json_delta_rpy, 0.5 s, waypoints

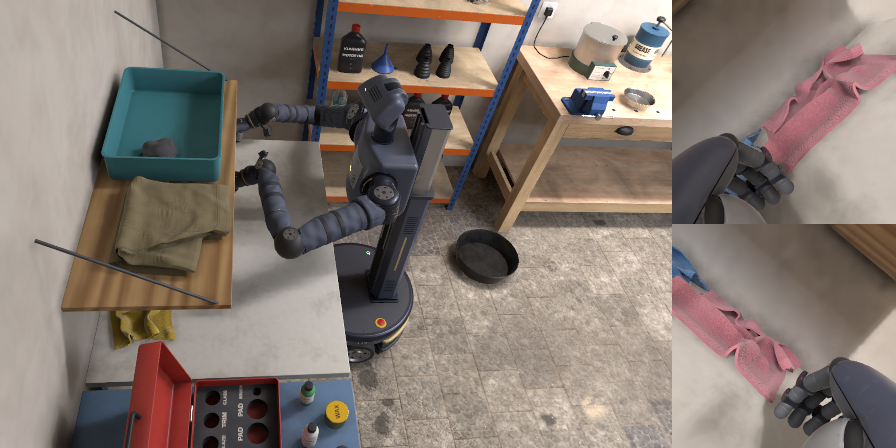R 590 -240 848, 42 10 -90, 88 20 43, 40, tips 15 20 124, 21 74 125, 4 75 125, -12 75 122, -28 77 109. L 588 20 853, 28 -5 -96, -94 19 -29, 40, tips 15 -19 124, 21 -75 125, 4 -74 125, -12 -76 122, -28 -77 109. Base. Camera 493 1382 2204, -16 -66 -73, -99 10 13

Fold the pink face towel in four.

{"right": {"position": {"x": 29.5, "y": 18.5, "z": -0.3}, "rotation": {"roll": -1.4, "pitch": 6.4, "yaw": 0.0}, "grip": 0.42, "thumb": {"thumb_x": 0.1, "thumb_y": 0.4, "thumb_z": 0.4}, "middle": {"middle_x": 0.0, "middle_y": -0.7, "middle_z": 0.5}, "ring": {"ring_x": 0.0, "ring_y": -0.2, "ring_z": 0.0}, "little": {"little_x": 0.1, "little_y": 0.1, "little_z": 0.0}}, "left": {"position": {"x": 29.7, "y": -2.4, "z": -5.3}, "rotation": {"roll": -0.1, "pitch": -0.1, "yaw": 0.0}, "thumb": {"thumb_x": 0.1, "thumb_y": 0.3, "thumb_z": 0.2}, "index": {"index_x": 0.0, "index_y": -0.5, "index_z": 0.3}, "middle": {"middle_x": 0.0, "middle_y": 0.1, "middle_z": 0.0}, "ring": {"ring_x": 0.0, "ring_y": 0.2, "ring_z": 0.0}, "little": {"little_x": 0.1, "little_y": 0.2, "little_z": 0.0}}}
